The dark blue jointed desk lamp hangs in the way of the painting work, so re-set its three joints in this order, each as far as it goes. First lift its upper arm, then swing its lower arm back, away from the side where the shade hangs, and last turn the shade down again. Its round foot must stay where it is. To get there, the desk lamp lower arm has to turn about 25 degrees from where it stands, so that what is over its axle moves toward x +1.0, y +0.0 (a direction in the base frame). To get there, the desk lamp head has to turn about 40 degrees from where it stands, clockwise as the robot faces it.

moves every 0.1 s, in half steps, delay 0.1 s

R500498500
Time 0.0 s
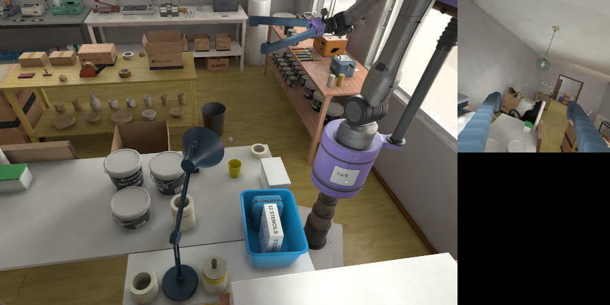C542 R532618580402507481480477595190e668542523

R492502493501498498500
R483508483501496496500
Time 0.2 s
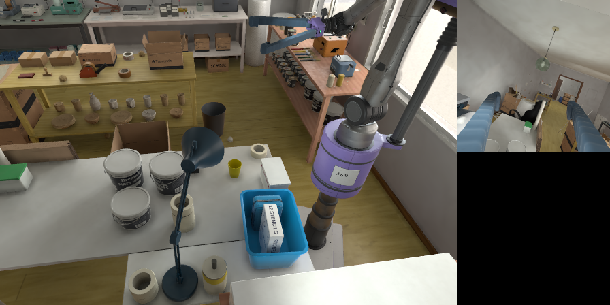C542 R532618579402507481480477595190e668542523

R471518472500494494500
R460524460499492492500
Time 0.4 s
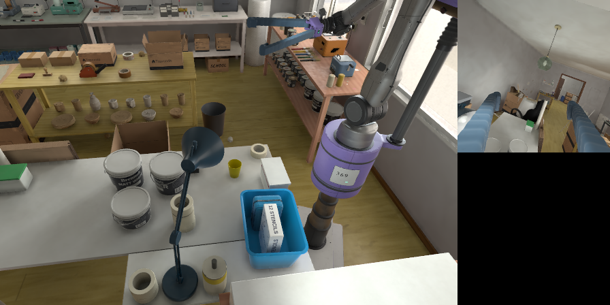C542 R529619577403509479478477595190e668542524

R448532450498488487500
R437536438497486485500
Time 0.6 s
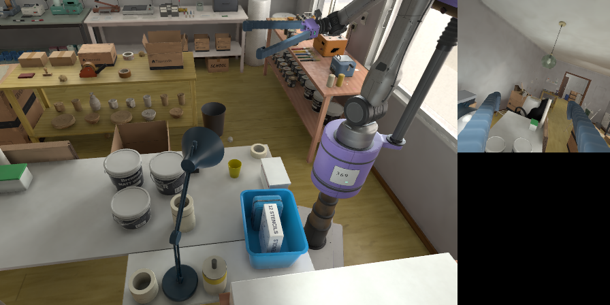C542 R525622572404512476474478594190e668542525

R431542433497484485500
R431544427496484483500
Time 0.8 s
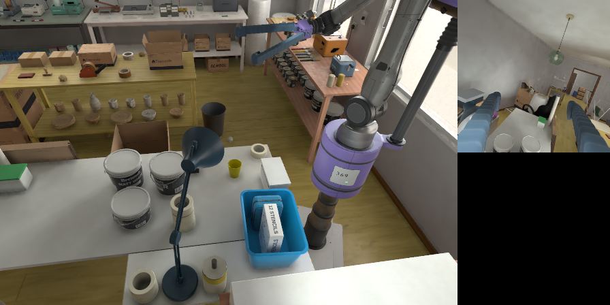C542 R517627565406517470467481593190e667542528

R432544426496486483500
R435544423497486485500
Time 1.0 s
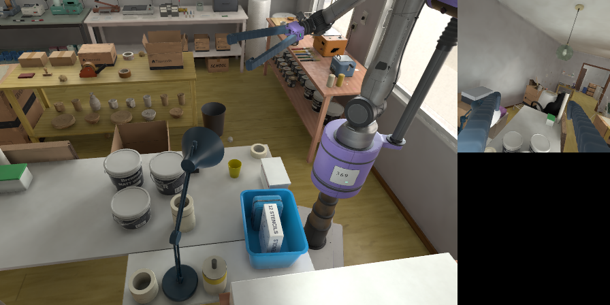C542 R509632558409522465461485591190e664541533

R437546420497488485500
R437546422500490484500
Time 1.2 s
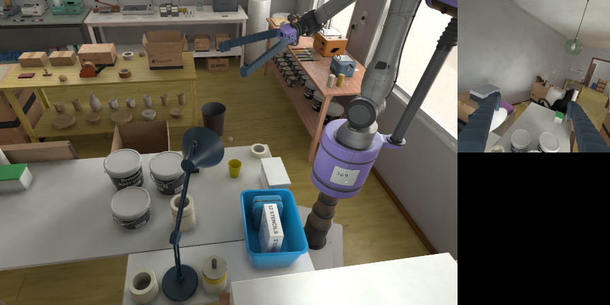C542 R502637549413527460456488589190e661541536

R443544419503492484500
R447544415505494485500
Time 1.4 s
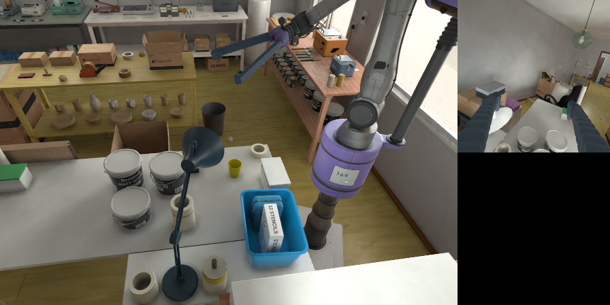C542 R495642540416533457452491587190e656542539

R450544414505496485500
R452542414507498485500
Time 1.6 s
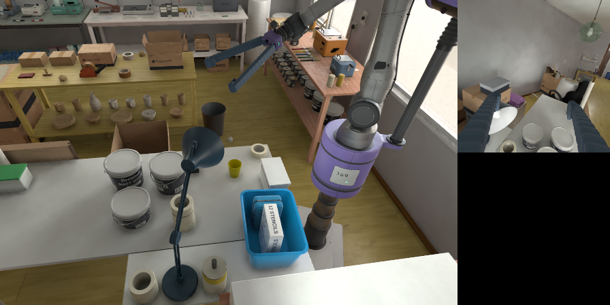C542 R489647531419538456450492586190e653542539

R458538417509498487500
R465532418509500489500
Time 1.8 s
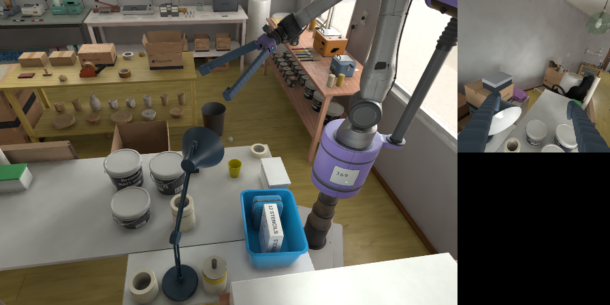C542 R484652521421544457449492586190e650542539

R466528420508502491500
R471524423508504491500
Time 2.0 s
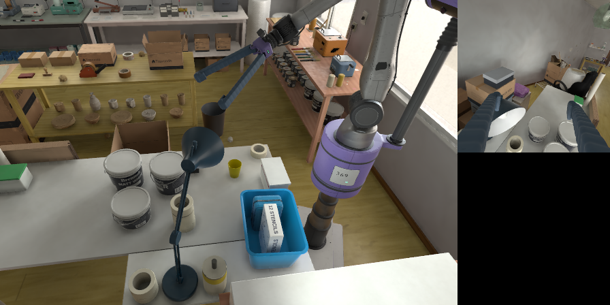C542 R480656512423549459449491586190e648542537

R474520423509506492500
R480520422511506494500
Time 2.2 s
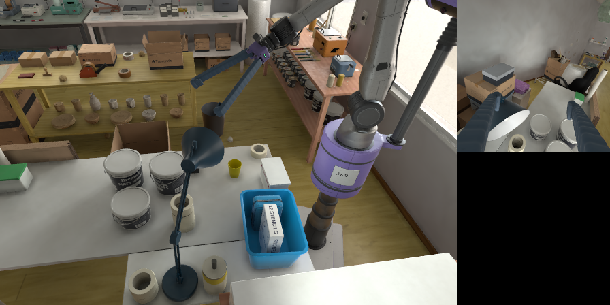C542 R477658504424553463451490586190e647542536

R486516422510508495500
R487512426510510495500
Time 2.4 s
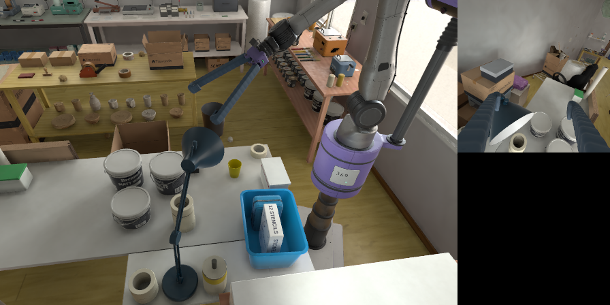C542 R475661495424556468453487587190e645543533

R493510428508510497500
R496508431507510498500
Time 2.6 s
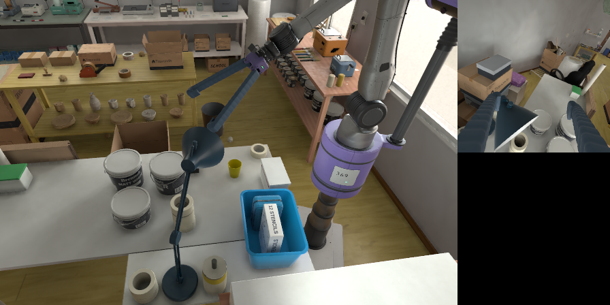C542 R473662487424559474457485589190e644543531

R502508433507510498500
R505504433508510499500
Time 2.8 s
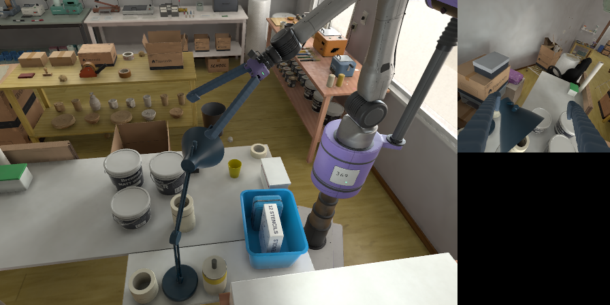C542 R473664479423561479461482590190e643543528

R506504434507512501500
R509504434506514502500
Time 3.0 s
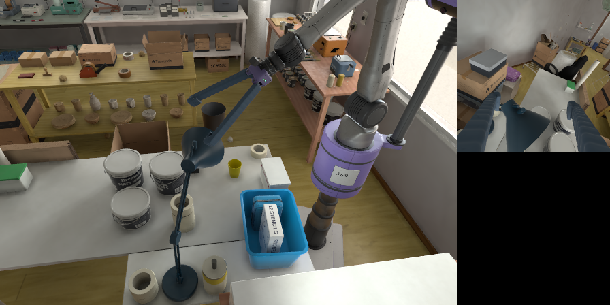C542 R474665472423562485466479592190e641543525

R515506434506516502500
R519510435506516502500
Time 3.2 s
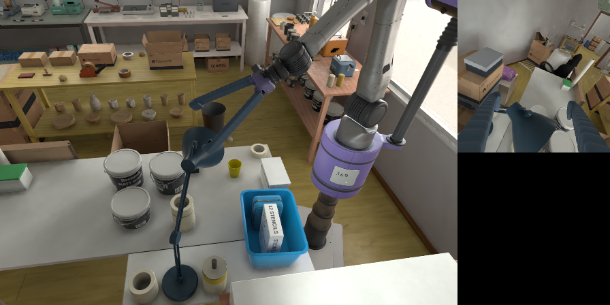C542 R475666464422562492472476593190e638544520

R522514435506516505500
R526518436506518508500
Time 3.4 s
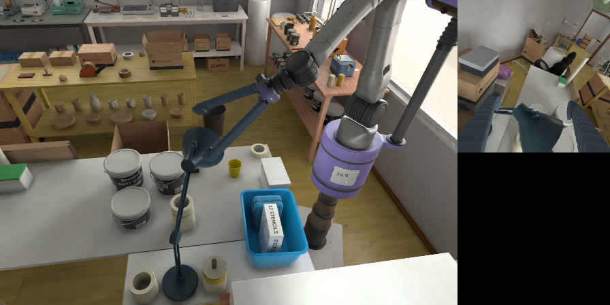C542 R478667457421561499479474594190e636546514

R528524434506518508500
R530532431506520511500
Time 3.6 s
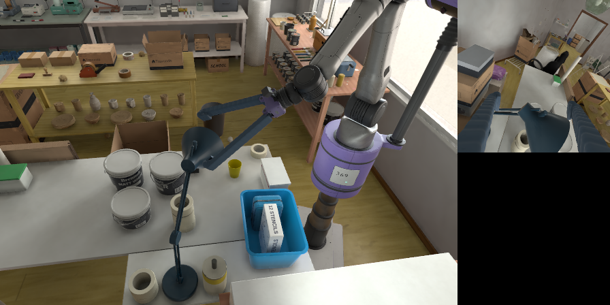C542 R481670450419558507487470595190e632548506

R530540431507520514500
R526546433507518516500
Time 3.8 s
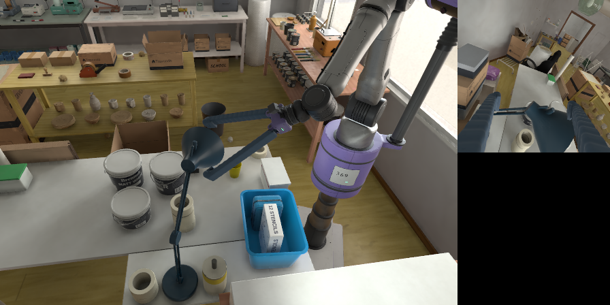C542 R484674442418555516496468595190e629551495

R522550440507516519500
R516556448506514521500
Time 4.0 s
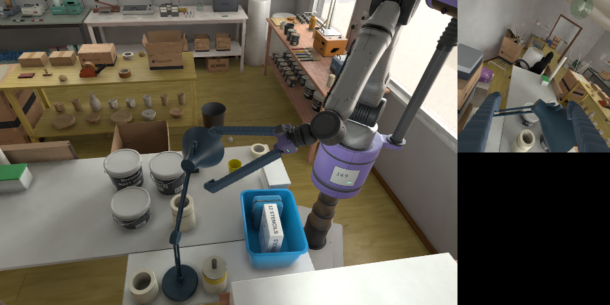C542 R487679435416549523505465593190e625557482

R509562453504512520500
R505564460504510520500
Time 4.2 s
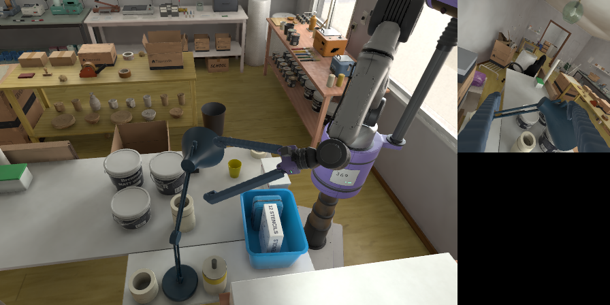C542 R488686429414542529513464592190e621565468

R497568466503506521500
R494572471503504521500
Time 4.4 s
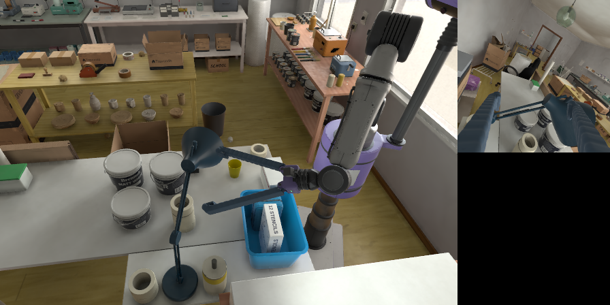C542 R489694424412535533520463591190e618574455

R490576475503504521500
R480580480502500523500
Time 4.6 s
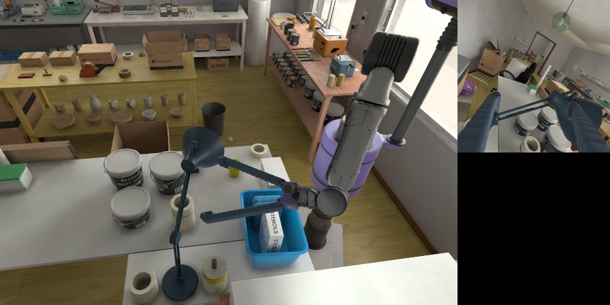C542 R488702421411528536525464590190e614584444

R473582485500498521500
R470584492499496520500
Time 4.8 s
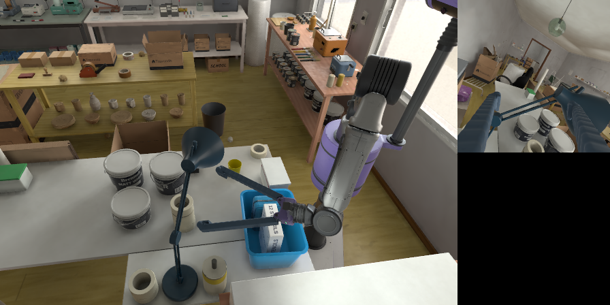C542 R485712419409520536528465590190e610596434

R467584495497494521500
R464578498499492520500
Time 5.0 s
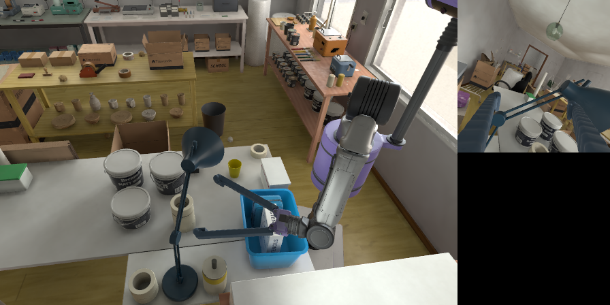C542 R482721418408513536530468590190e606609427

R462570501497490519500
R468552504495490515500
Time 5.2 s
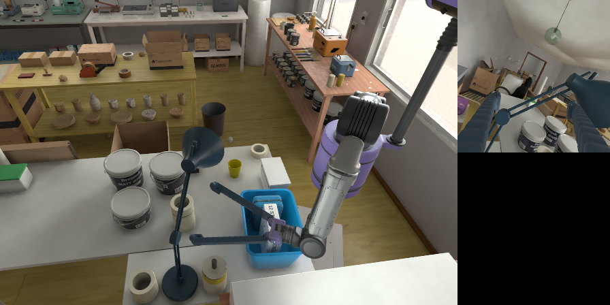C542 R477730417406506534531471591190e600622422

R476538506497492510500
R486522504498494506500
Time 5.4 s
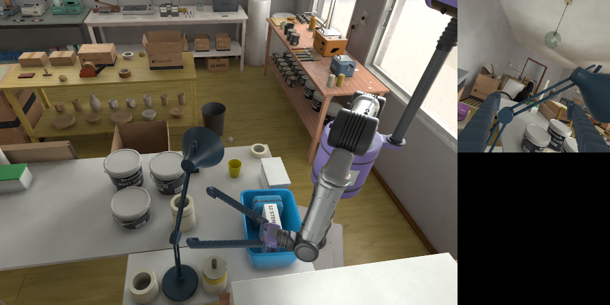C542 R474736418405502531530474592190e596632419

R495506503
R499498502500498500500
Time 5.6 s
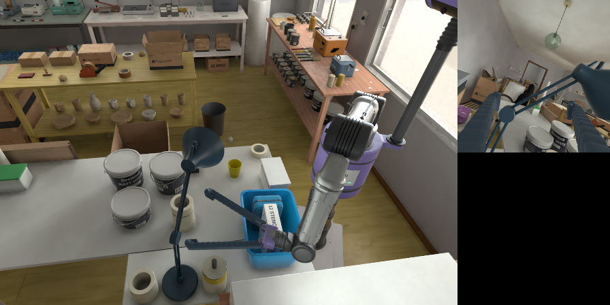C542 R473738418404500529529475593190e594636419

R500496503
hold
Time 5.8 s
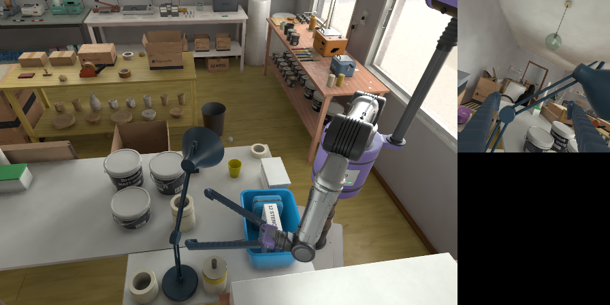C542 R473738418404500529528475593190e593636419

hold
hold
R502494504
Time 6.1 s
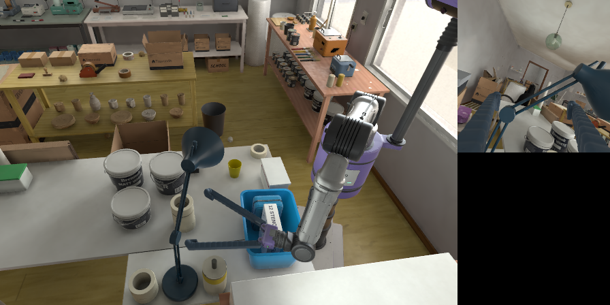C542 R473738418404500529528475593190e593636419

R502494504
R502494504
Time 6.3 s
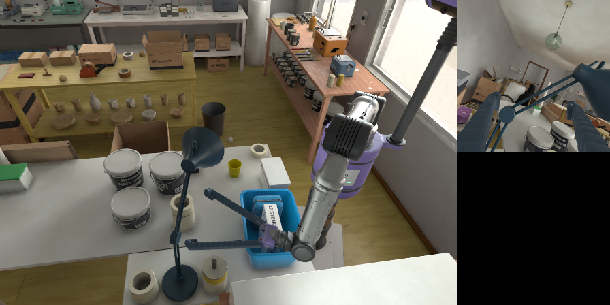C542 R473738418404500529528475593190e593636419

hold
hold
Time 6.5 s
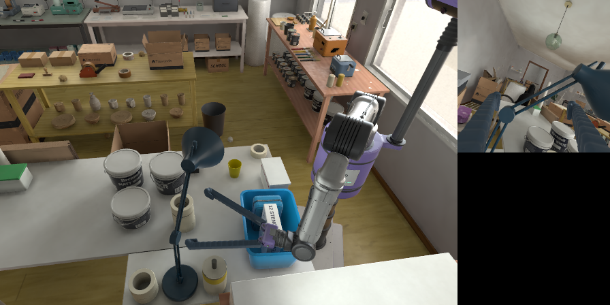C542 R473737418404500529528475593190e593636419

R486496507
R467496511
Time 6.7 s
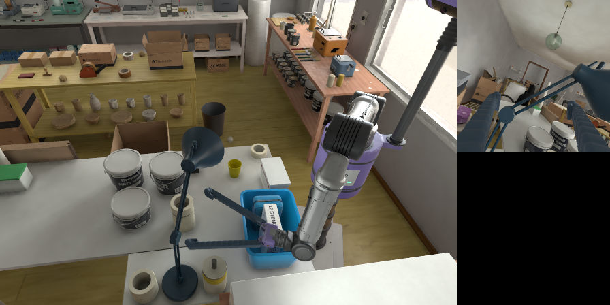C542 R472737418404500529528475593190e593636419

R446498517
R435496518
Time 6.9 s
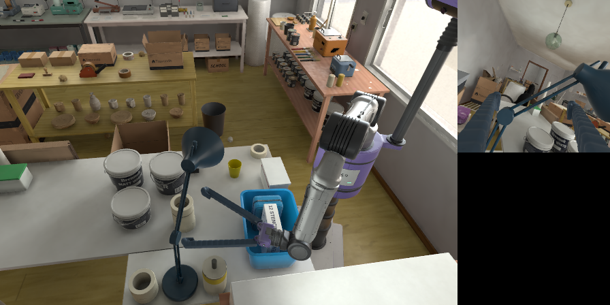C542 R468737420404500529528475593190e591636420

R436494519
R442496519503498500500
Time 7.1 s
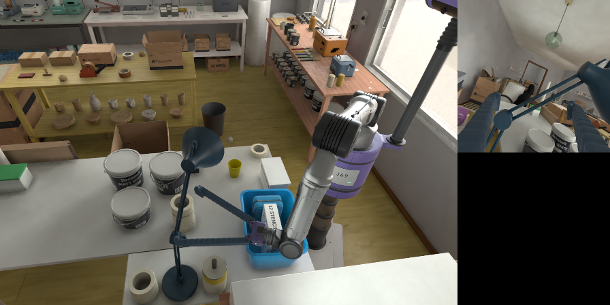C542 R460737421405500530529475592190e586637423

R454496516510498498500
R467496511515498495500
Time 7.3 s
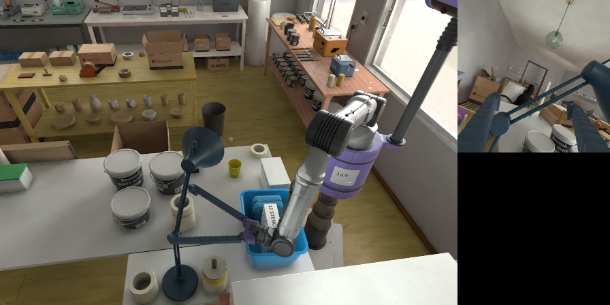C542 R454737423405500530529473592190e582638426

R482496508519498493500
R496498505522498493500
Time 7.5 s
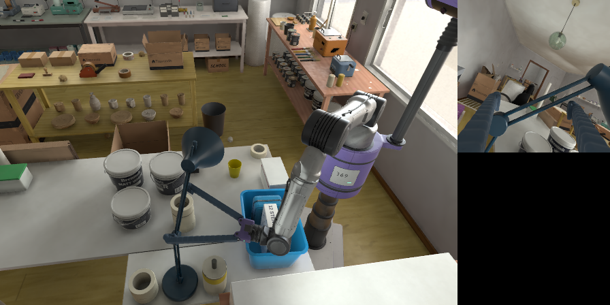C542 R451737424404500530528466590190e580638427

R502502501524498494500
R502506501522500493500
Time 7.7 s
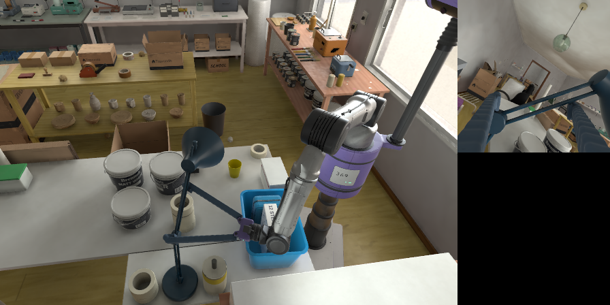C542 R450737424404500529527459587190e579638428

R501506498528500489500
R500506494533500489500
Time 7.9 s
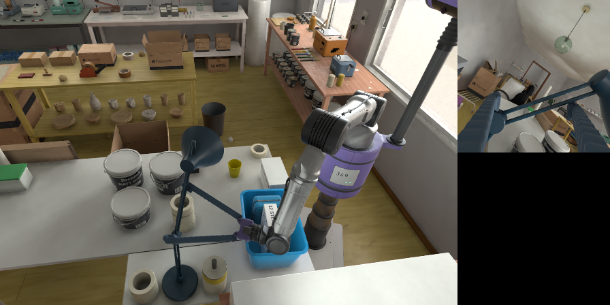C542 R450736423404500529526456586190e579638428

R498506490539500489500
R498506487540500487500
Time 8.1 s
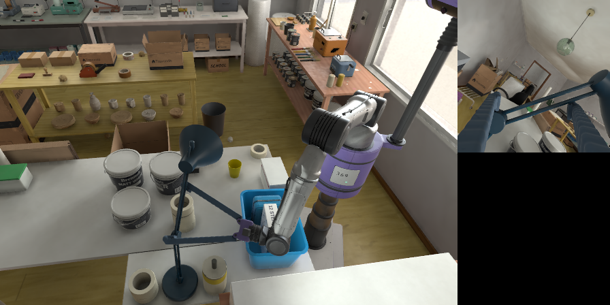C542 R450735422404500529525450583190e579638428

R498506487541500486500
R496508486542500488500
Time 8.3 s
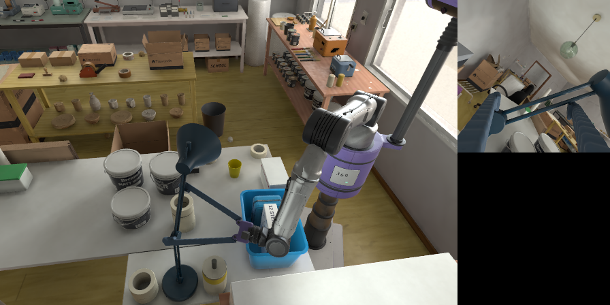C542 R449734420404500529524442578190e580638427

R496508486542498488500
R496510486540498487500
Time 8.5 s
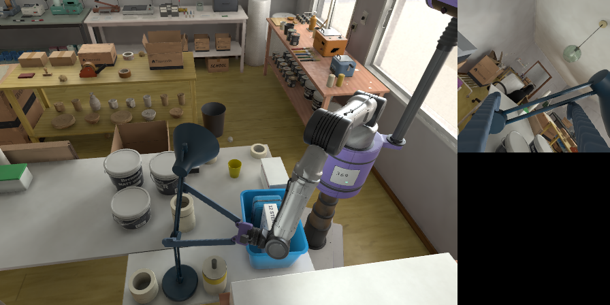C542 R449733418404500529523435573190e581638427

R496510486540498487500
R496510486539498489500
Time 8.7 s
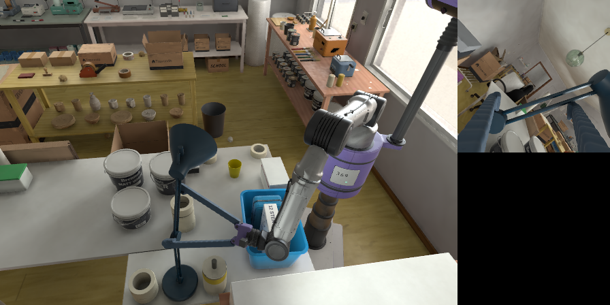C542 R448732416404500530521428566190e581638426

R498512490533498489500
R500514494529500491500
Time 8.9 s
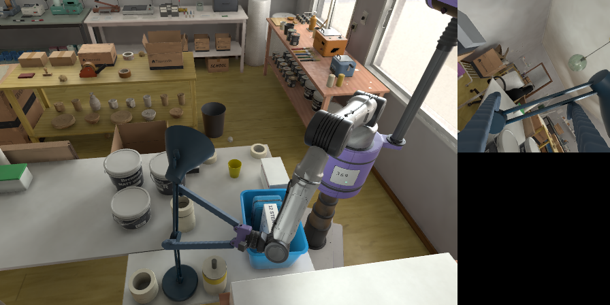C542 R447731413404500529519422560190e581639426

R500514500
R502516504518498494500
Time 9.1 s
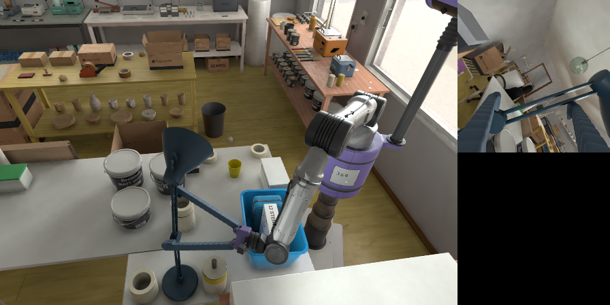C542 R447731412404500530518420557190e582639426

R502516507
hold
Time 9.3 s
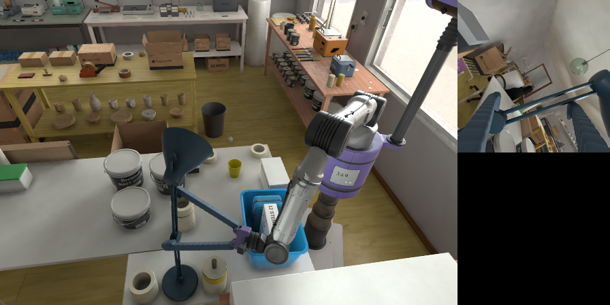C542 R447731412404499529517419557190e582639426

R503514508512500495500
R503512508498502493500
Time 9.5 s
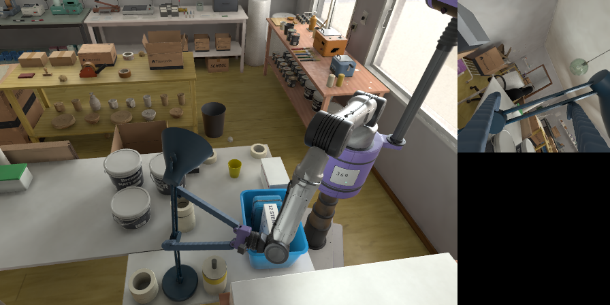C542 R447731412404499528517419557190e581639426

R505504510481502492490
R508478507463500494490
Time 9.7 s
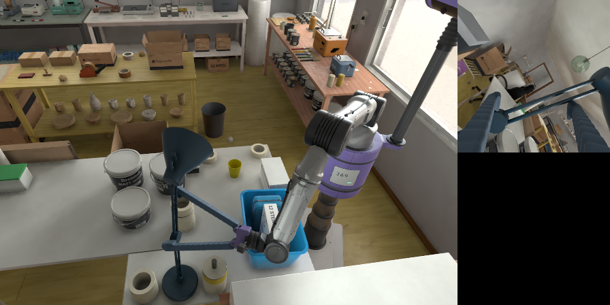C542 R447733413404503529516422561189e582638426

R509454511449500495464
R510440513439502495500
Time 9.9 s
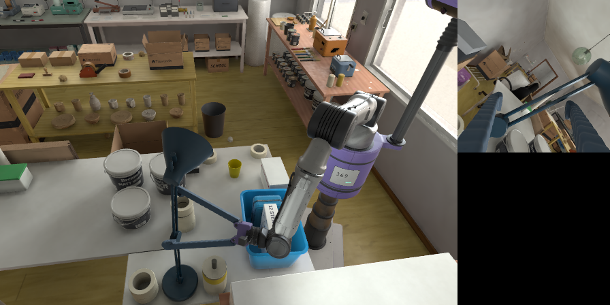C542 R448730413404508527516434573180e583632428

R511430512436502495460
R512424510434502494460
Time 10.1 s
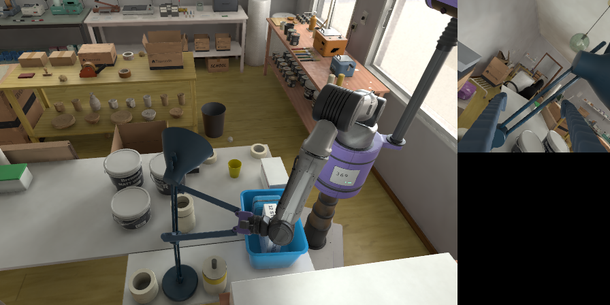C542 R449723414404515525515453587142e585619433

R512424513434502494460
R511430512437502496460
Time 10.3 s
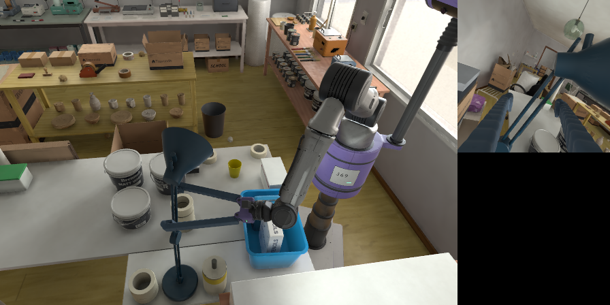C542 R450715415405523520514476596109e589606440

R511440509443502496460
R506458505456502496473
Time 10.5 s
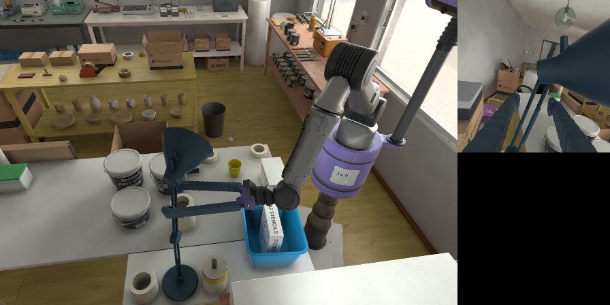C542 R452708416405527514514499599075e592594449

R505472504469502497463
R500486503483502498500
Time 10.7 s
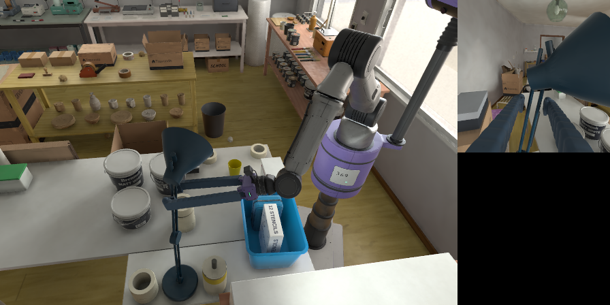C542 R452704417405531510515514598050e595587455

R499494502
hold
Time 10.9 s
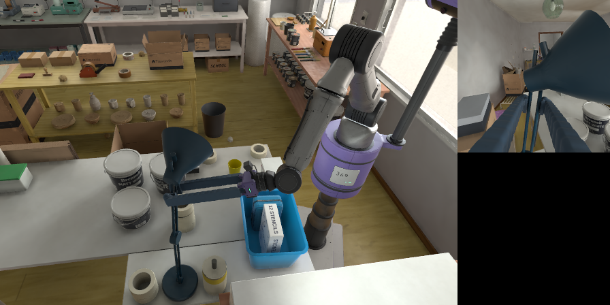C542 R452703417406532509515519597033e596584457

hold
R497498495506500500492
